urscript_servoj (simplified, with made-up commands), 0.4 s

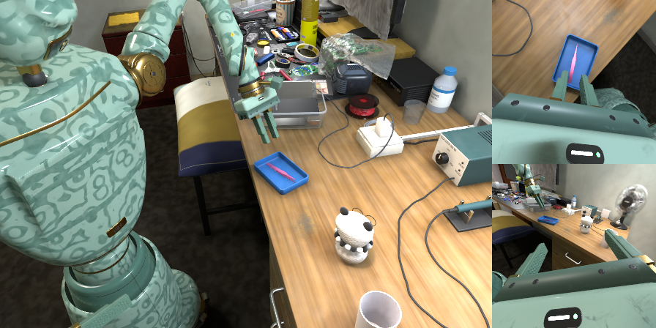R joints 30 28 8 112 -104 97 -98, 482 -183 199, 21 97 -10, 91 -16 38, 110. L joints 24 129 -39 142 90 -24 -146, 372 387 111, 46 -13 -88, -29 -96 -1, 23. Torso joints 255. Camera 758 -292 687, -43 62 -65, 85 53 -5
right: servoj([0.5257, 0.4800, 0.1350, 1.9568, -1.8127, 1.6984, -1.7144])
right: rq_move(0)
left: servoj([0.4264, 2.2591, -0.6777, 2.4721, 1.5665, -0.4220, -2.5550])
left: rq_move(201)
set_torso([0.255])

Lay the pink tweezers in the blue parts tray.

left: servoj([0.4372, 2.2850, -0.6793, 2.4723, 1.6394, -0.4100, -2.6232])
